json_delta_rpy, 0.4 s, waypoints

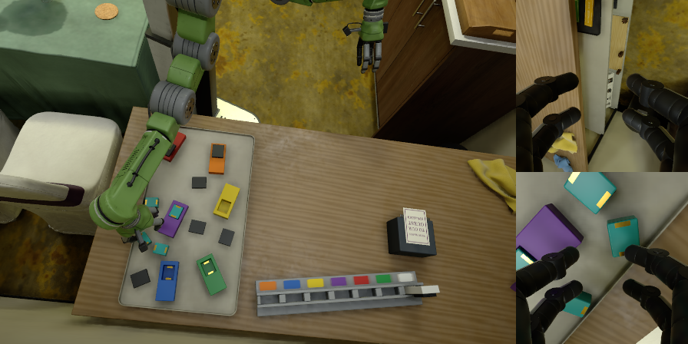R 140 -684 61, 0 4 -100, -58 -81 -3, 40, tips 18 -28 147, 18 28 146, -18 28 147, -18 -28 147. L 547 113 190, 37 -31 -88, -31 85 -43, 42, tips 19 29 147, 18 -29 147, -18 -28 147, -18 29 147. Base. Camera 440 -746 981, -7 38 -92, 90 42 10

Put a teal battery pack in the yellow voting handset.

{"right": {"position": {"x": -12.1, "y": -24.2, "z": -5.5}, "rotation": {"roll": -2.5, "pitch": 0.0, "yaw": 10.0}, "grip": 0.32, "thumb": {"thumb_x": 0.0, "thumb_y": 0.8, "thumb_z": 0.0}, "index": {"index_x": 0.0, "index_y": 0.0, "index_z": -0.1}, "middle": {"middle_x": 0.0, "middle_y": 0.4, "middle_z": -0.1}, "ring": {"ring_x": 0.0, "ring_y": -0.3, "ring_z": 0.1}}, "left": {"position": {"x": 0.1, "y": 0.3, "z": -0.1}, "grip": 0.34, "thumb": {"thumb_x": 0.0, "thumb_y": 0.2, "thumb_z": 0.0}, "index": {"index_x": 0.0, "index_y": -0.3, "index_z": 0.1}, "middle": {"middle_x": 0.0, "middle_y": -0.3, "middle_z": 0.1}, "ring": {"ring_x": 0.0, "ring_y": 0.3, "ring_z": 0.1}}}
